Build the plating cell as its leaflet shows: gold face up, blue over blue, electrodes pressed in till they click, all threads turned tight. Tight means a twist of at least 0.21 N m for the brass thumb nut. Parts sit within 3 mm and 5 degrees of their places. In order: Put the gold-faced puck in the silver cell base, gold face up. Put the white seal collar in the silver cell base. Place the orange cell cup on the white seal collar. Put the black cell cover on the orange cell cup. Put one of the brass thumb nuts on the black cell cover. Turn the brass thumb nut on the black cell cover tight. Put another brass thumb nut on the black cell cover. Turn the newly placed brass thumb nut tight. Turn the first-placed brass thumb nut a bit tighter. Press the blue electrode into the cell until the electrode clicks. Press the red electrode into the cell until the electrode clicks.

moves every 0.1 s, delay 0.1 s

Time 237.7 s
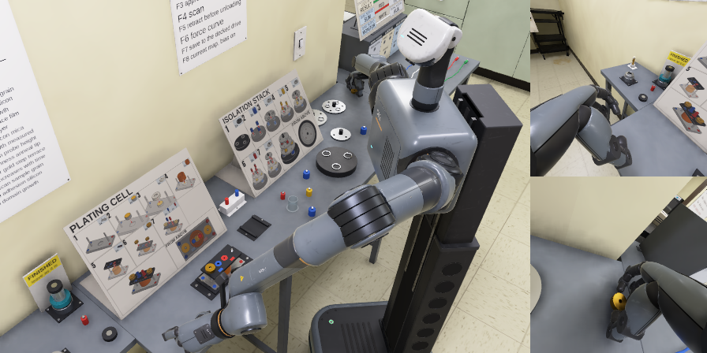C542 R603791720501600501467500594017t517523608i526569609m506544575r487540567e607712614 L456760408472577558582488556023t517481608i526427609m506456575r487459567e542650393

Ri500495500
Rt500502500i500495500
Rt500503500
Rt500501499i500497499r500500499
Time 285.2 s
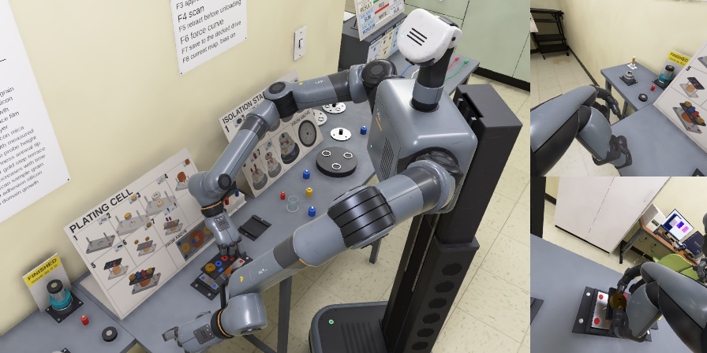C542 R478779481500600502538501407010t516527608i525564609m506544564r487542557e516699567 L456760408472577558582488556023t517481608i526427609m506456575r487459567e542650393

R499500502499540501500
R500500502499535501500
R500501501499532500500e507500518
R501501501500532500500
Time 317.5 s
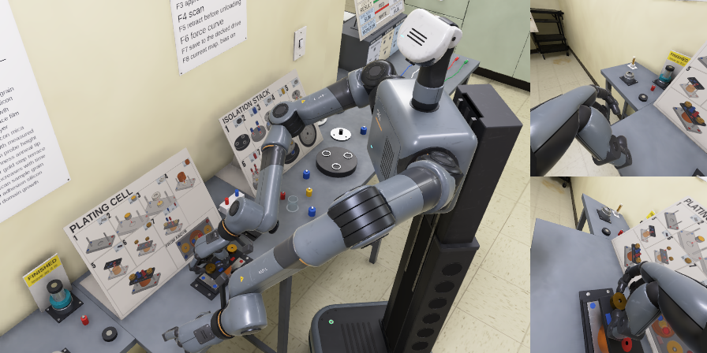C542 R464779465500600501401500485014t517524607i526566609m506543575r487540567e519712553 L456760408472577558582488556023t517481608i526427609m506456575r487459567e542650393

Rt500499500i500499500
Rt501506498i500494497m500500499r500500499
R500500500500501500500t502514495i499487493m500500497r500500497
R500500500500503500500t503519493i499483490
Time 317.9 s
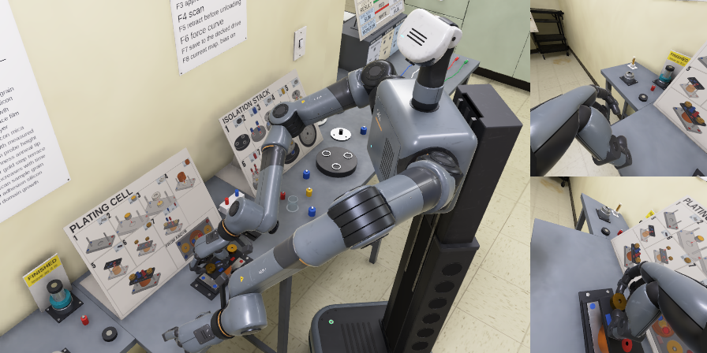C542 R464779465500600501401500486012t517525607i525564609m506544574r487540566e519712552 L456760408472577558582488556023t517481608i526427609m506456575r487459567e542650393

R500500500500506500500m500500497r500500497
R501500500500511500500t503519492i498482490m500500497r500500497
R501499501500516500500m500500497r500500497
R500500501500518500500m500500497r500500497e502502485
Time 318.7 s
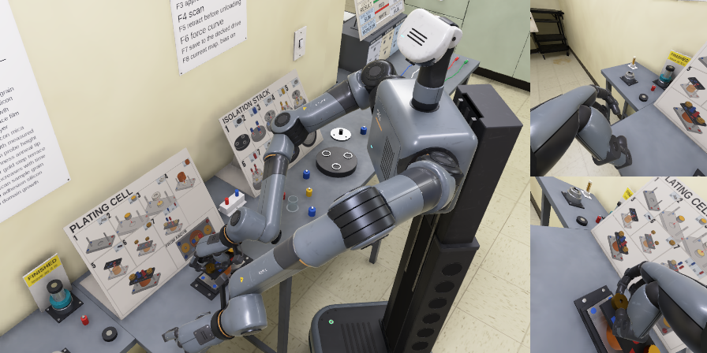C542 R464779465500600500403500523008t511529607i525563608m506544566r487540558e521715543 L456760408472577558582487556023t517481608i526427609m506456575r487459567e542650393

hold
R501500502500501500500t510517492m500501498r500501499
hold
R501500502500502500500
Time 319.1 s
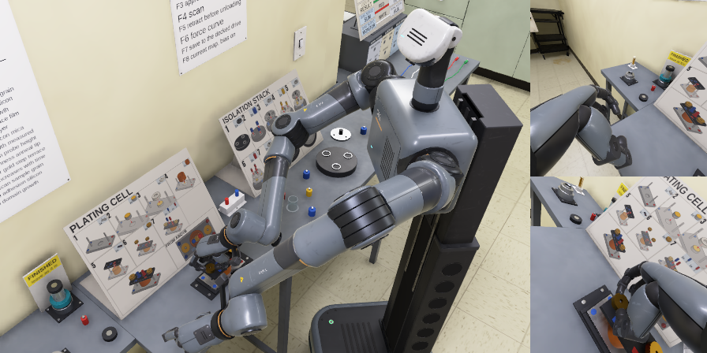C542 R464779465500600500403500524008t512529607i525563608m506544564r487542557e521715543 L456760408472577558582488556023t517481608i526427609m506456575r487459567e542650393

R501500502500506500500
R500500502500510500500
R500500502500511500500
R501500502500511500500
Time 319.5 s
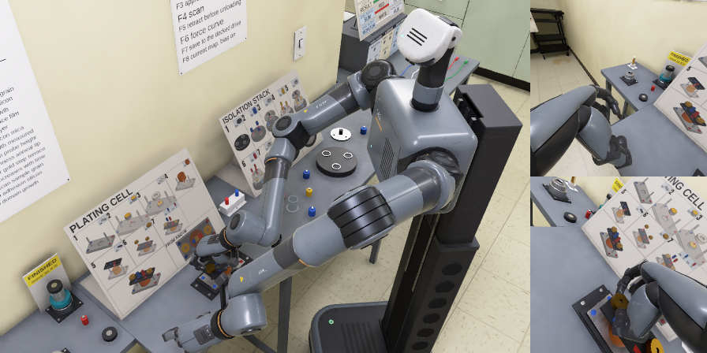C542 R464779465500600500406500533009t512529607i525563608m506545563r487542557e522716539 L456760408472577558582488556023t517481608i526427609m506456575r487459567e542650393

R501500502500508500500
Rt510518492r500501499
hold
hold
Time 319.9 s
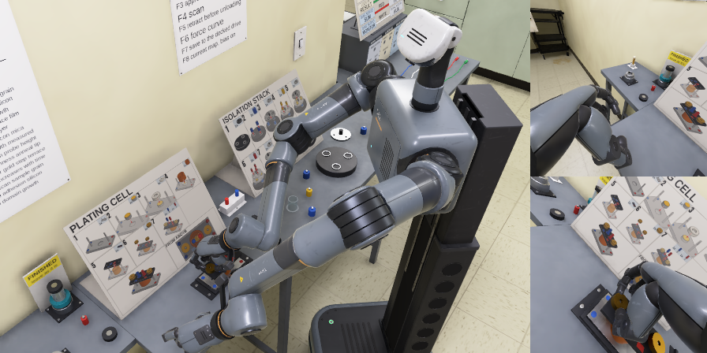C542 R464779465500600500409500541009t512529607i525563608m506545563r486543557e523716538 L456760408472577558582487556023t517481608i526427609m506456575r487459567e542650393

R500500502500505500500
R500500502500510500500
R501500502500512500500
R501500501500512500500
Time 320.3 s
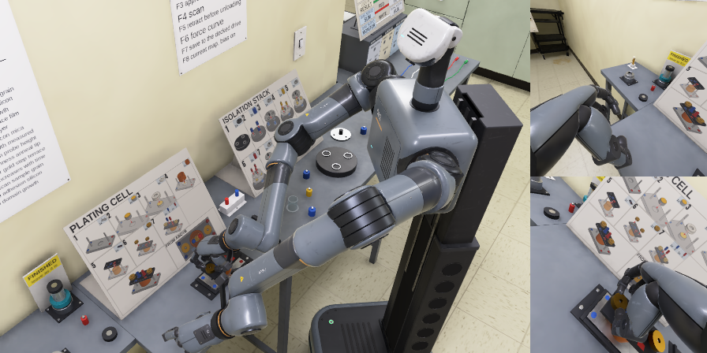C542 R464779465500600500413500549009t513528607i525563608m506545563r486543556e524716534 L456760408472577558582488556023t517481608i526427609m506456575r487459567e542650393

R501500501500508500500
Rt510518491
hold
hold
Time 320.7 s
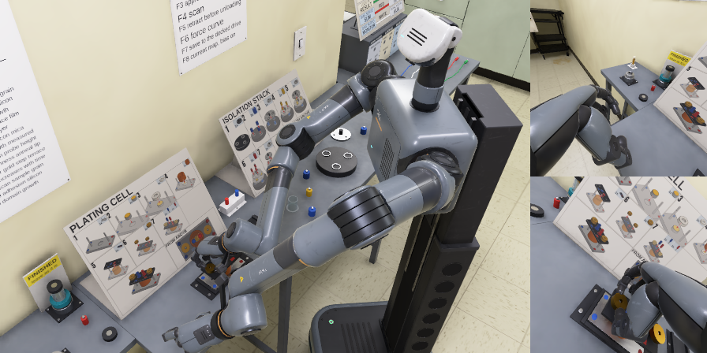C542 R464779465500600500417500556009t513528607i525563608m506545563r486543556e524716532 L456760408472577558582488556023t517481608i526427609m506456575r487459567e542650393

R500500501500506500500
R501500501500511500500
R501500501500512500500e502496487
R501500501500511500500
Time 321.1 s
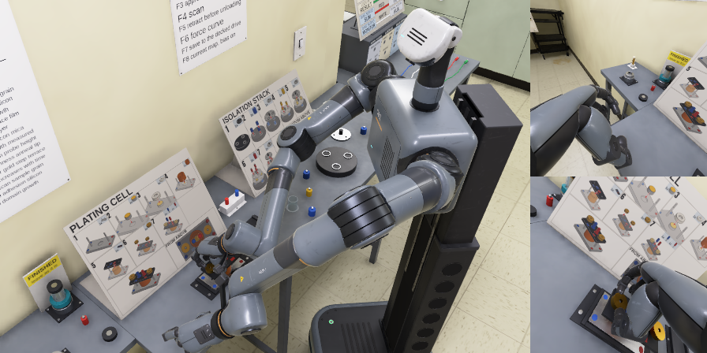C542 R464779465500600500423500564009t514528607i525563609m506545563r486543556e525716528 L456760408472577558582488556023t517481608i526427609m506456575r487459567e542650393

R501500501500507500500
hold
R500500502500502500500t511519491
hold
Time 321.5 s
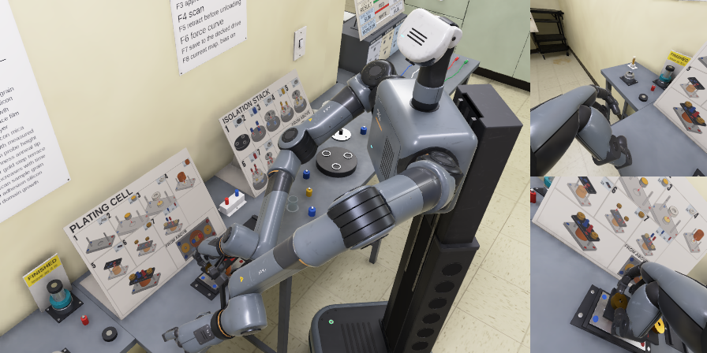C542 R464779465500600500428499569009t514528607i525563609m506545563r486543556e526715526 L456760408472577558582488556023t517481608i526427609m506456575r487459567e542650393

R500500501500502500500
R501500501500506500500e499496494
R501500501500510500500e498491490
R501500500500512500500
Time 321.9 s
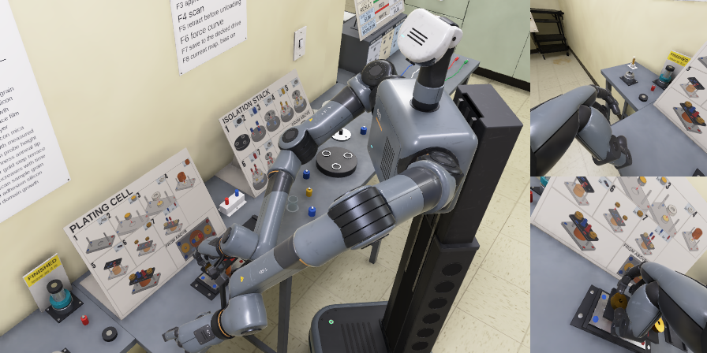C542 R465779465500600501432499573009t514528607i525563609m506545563r486543556e525713524 L456760408472577558582488556023t517481608i526427609m506456575r487459567e542650393

R501500501500512500500e501490486
R501500501500508500500
hold
hold
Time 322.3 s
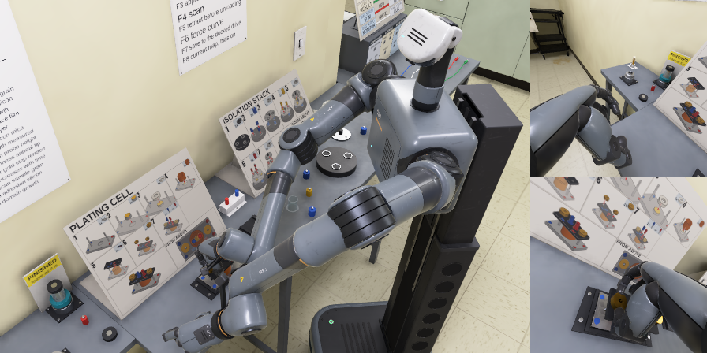C542 R465778465499600501441499581009t514528607i525563609m506545563r486543556e526711520 L456760408472577558582488556023t517481608i526427609m506456575r487459567e542650393

Rt508515494i499485493
Rt503505498i499494498
Rt500499500i500500501
Rt500499500i500501500
Rt501498500i500501499
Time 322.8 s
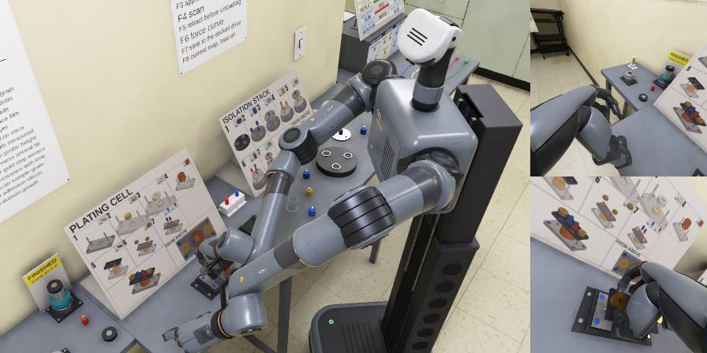C542 R465778465499600501442499581012t513527608i526565610m506545563r486543556e526711520 L456760408472577558582488556023t517481608i526427609m506456575r487459567e542650393

R500500500t501497500i500502499
Rt501494500i500506499m500500502r500499502
Rt503491501i501508499m500500506r500499505
Rt503495500i501506500m500498507r500499505
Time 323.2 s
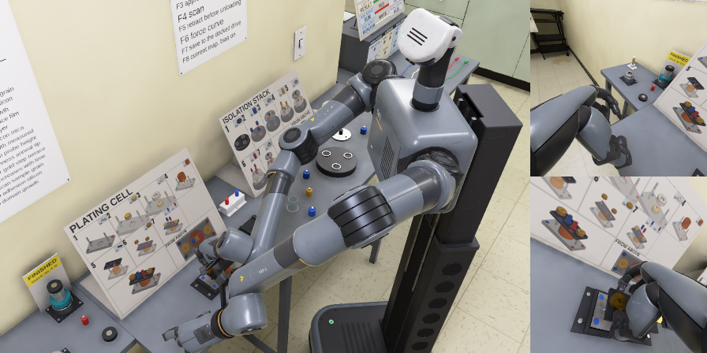C542 R465778465500600501442499582021t515521608i526571608m506544566r487542558e526711520 L456760408472577558582488556023t517481608i526427609m506456575r487459567e542650393

Rt502499500i500502501m500499507r500499505
R500499500500498500500i500500501m500500506r500499505
R500499500500490500500r500499505e490495514
R499499501500481500500
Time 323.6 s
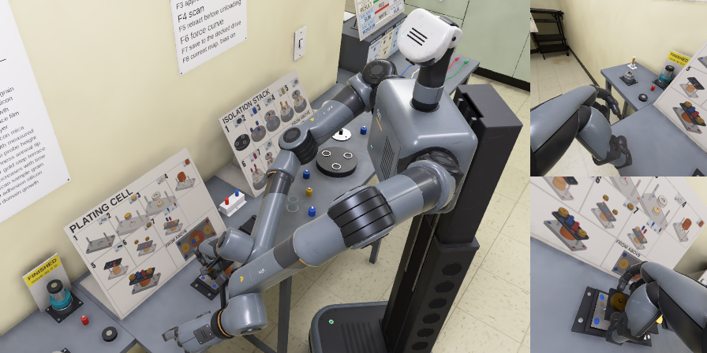C542 R465778465499600501437499578022t517519608i526573609m506544574r487541565e524710522 L456760408472577558582488556023t517481608i526427609m506456575r487459567e542650393

R498497502500469500500m500500501e482493538
R499496501500459499500
R499499501500456499500
R499502501499457500500
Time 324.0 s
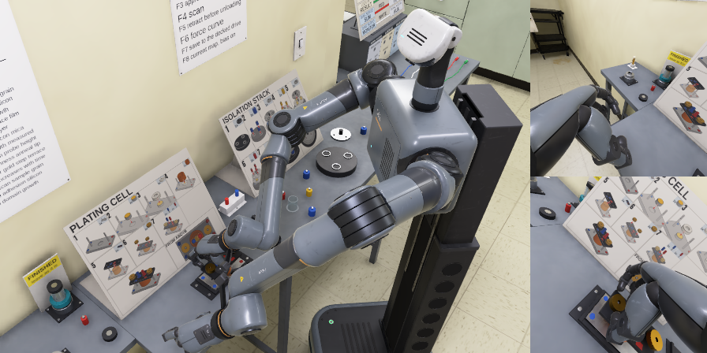C542 R464778465500600501405500532022t517520608i526573609m506544575r487541566e517707540 L456760408472577558582488556023t517481608i526427609m506456575r487459567e542650393

R499503500499464500500
R499502499499474500500
R499501499500486500500
hold
